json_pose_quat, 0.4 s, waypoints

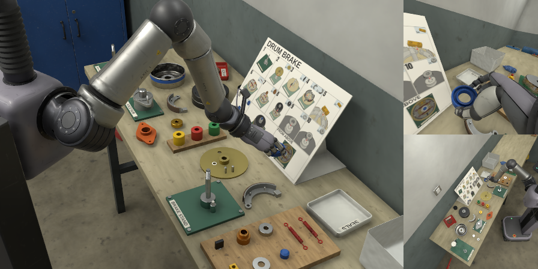R 485 -407 142, 60 -13 -79, -21 -98 0, 32, tips 12 10 104, 13 71 105, 5 38 53, -8 36 47. Base. Camera -433 -800 898, 67 46 -59, 57 -82 0
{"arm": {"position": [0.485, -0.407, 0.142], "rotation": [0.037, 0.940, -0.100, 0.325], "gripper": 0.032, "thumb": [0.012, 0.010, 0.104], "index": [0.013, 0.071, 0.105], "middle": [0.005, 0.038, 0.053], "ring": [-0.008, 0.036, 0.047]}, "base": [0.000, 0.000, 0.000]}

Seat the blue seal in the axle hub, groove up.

{"arm": {"position": [0.483, -0.235, 0.142], "rotation": [-0.030, 0.942, 0.088, 0.323], "gripper": 0.017, "thumb": [0.013, 0.020, 0.103], "index": [0.013, 0.060, 0.104]}}
